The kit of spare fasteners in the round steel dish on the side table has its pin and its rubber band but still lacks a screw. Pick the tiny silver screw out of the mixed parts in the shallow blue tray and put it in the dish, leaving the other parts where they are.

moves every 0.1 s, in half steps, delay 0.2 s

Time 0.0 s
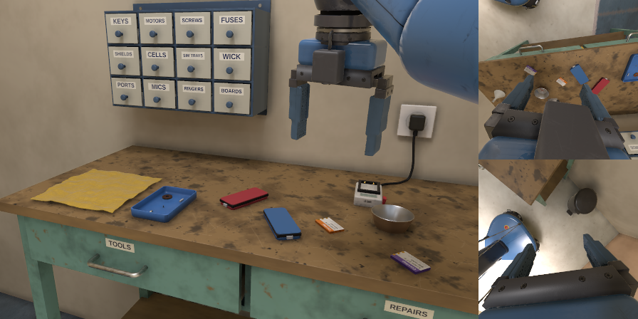C518 R663528319503599514586490551094e638493238 L533534368503599510421496561094e541502287

hold
L494500503502506502500
L485500510504514502491
L472500519507530505500
L459500531509546509490
L444502539512556513500
L431502549514560514490
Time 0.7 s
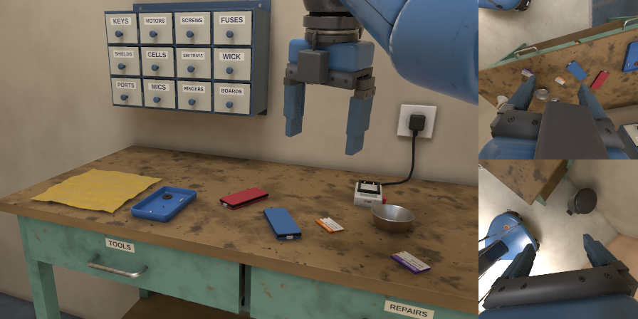C518 R663528319503599514586490551094e638493238 L529534371502599514432491573078e540502288

L426502553512560517500
L424502554512560519490
L424502554513560521500
L424502554511560523490
L426500553509560525500
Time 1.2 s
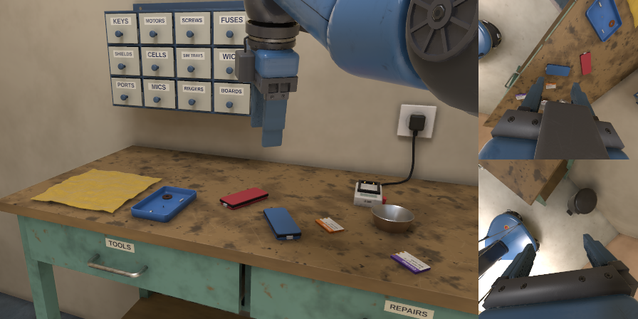C518 R663528319503599514586490551094e638493238 L509535385499597525485475596055e534499296

L426500553509560525489
L424502554509558527500
L424502554508558529490
L424502554508558529500
L424502554506556532492
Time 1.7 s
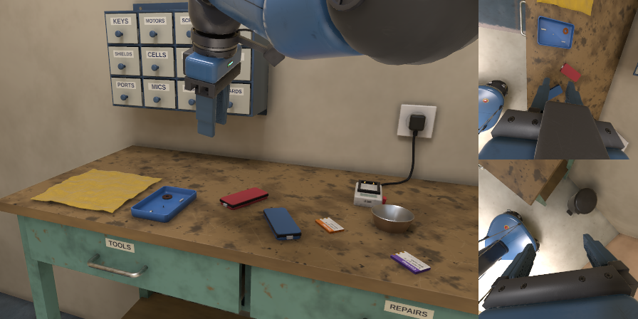C518 R663528319503599514586490551094e638493238 L488536401493593535545471585027e525493306

L429502549506554534500
L437502546504554534500
L446502539504550532500
L459502531503542528500
L472502519500528520500
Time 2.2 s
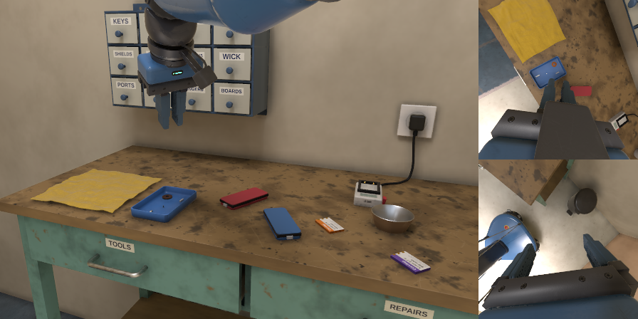C518 R663528319503599514586490551094e638493238 L468537414487588545587489547016e515483317

L485500512501512510500
L493500505500504504500
hold
L500498500
hold
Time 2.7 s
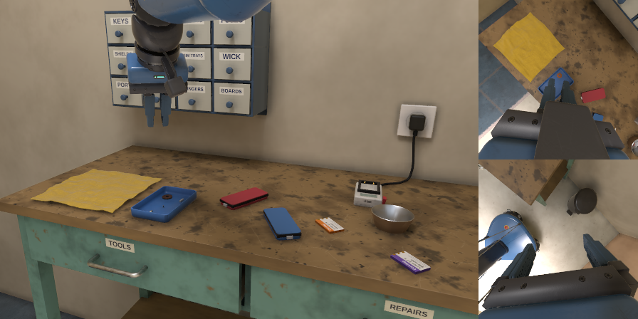C518 R663528319503599514586490551094e638493238 L463537419484586548595500531016e511478321

hold
R500502500 L502504500
R500512500e500514500 L502514500e500514500
R500526498e500530500 L500526500e500530500
R500538498e500540500 L500538500e500540500
R500548500e500542498 L500546500e500540500
R500552500e500542498 L500550500e500540500
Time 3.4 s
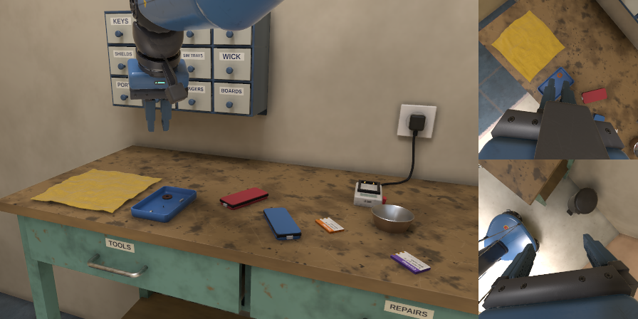C518 R663531319503599514586490551094e638496238 L463541418484586548595500531016e511481321

R500544500e500540500 L500544500e500540500
R500538500e500540500 L500538500e500540500
R500536500e500540500 L500536500e500540500
R500540500e500540500 L500540500e500540500
R500540500e500540500 L500540500e500540500
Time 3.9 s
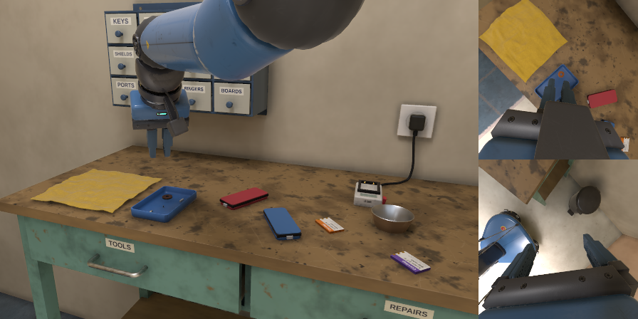C518 R663544319503599513586490551094e638507238 L463554419484586548595500531016e511492321

R500538500e500540500 L500538500e500542498
R500538500e500542500 L500540498e500542498
R500540500e500540500 L500540498e500542500
R500540500e500540500 L500538500e500540500
R500532498e500540502 L500532500e500542500
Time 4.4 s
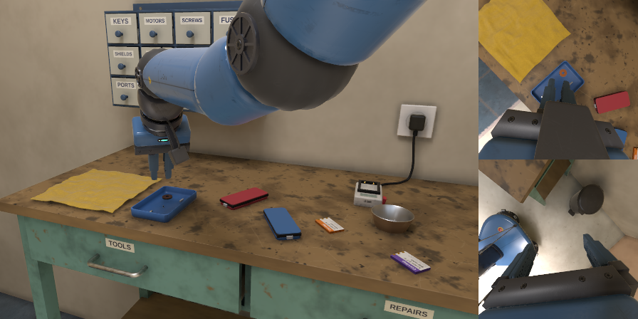C518 R663555319503599514586490551094e638519238 L463565419484586548595500531016e511504321

R500520498e500534502 L500522500e502538498
R500508500
hold
hold
hold
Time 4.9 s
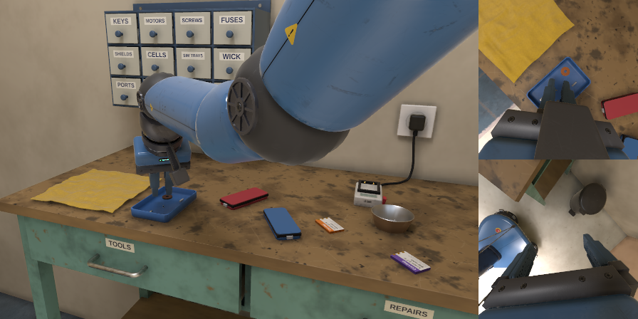C518 R663563319503599514586490551094e638528238 L463573419484586548595500531016e511513321

hold
L502506496
L503512494
L503518496
L502520498
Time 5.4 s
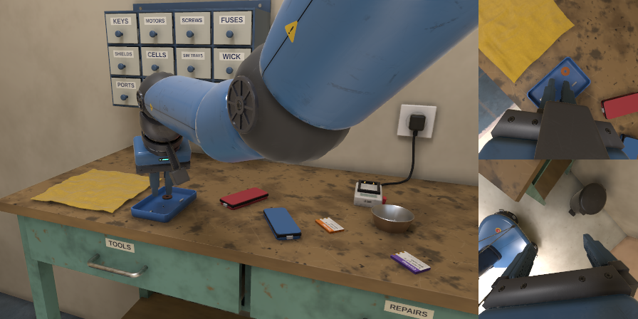C518 R663563319503599514586490551094e638528238 L463573418484586548595500531016e512513321

L500518498
L500514498
L500510500
L500506500
hold
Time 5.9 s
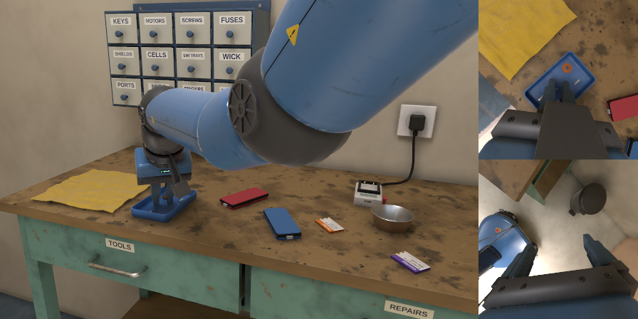C518 R663563319503599514586490551094e638528238 L463578417484586548595500531016e512513321

hold
L500500500500500500484
hold
hold
hold
hold
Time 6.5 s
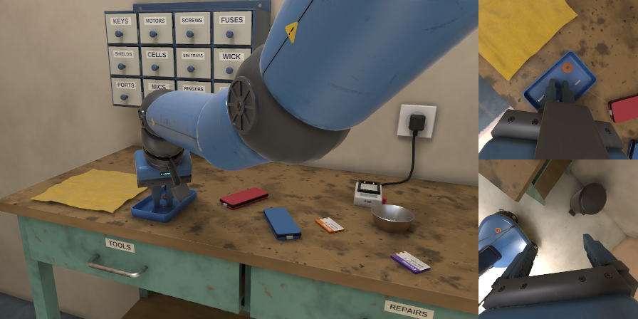C518 R663563319503599514586490551094e638528238 L463579418484586548595500531006e511513321

hold
hold
hold
L500492500
L500486500
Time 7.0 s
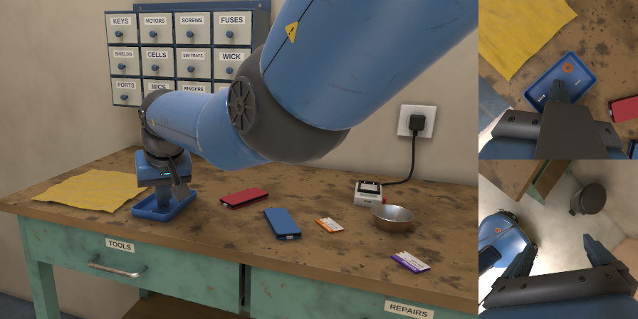C518 R663563319503599514586490551094e638528238 L463579418484586548595500531000e511513321

L500478498
L500474498
L500476500
L500484500
L500492500
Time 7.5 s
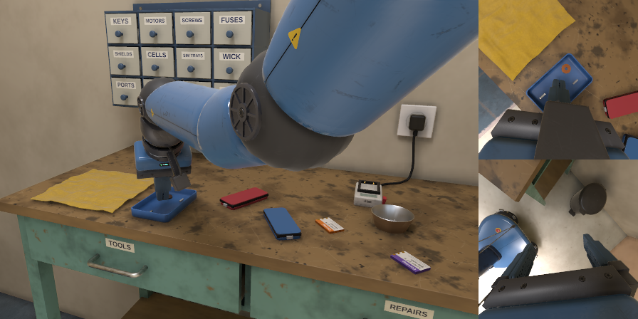C518 R663563319503599514586490551094e638528238 L463574417484586548595500531001e512514320

hold
hold
hold
L504488500
L512478499500502500500
L532474496502504500500
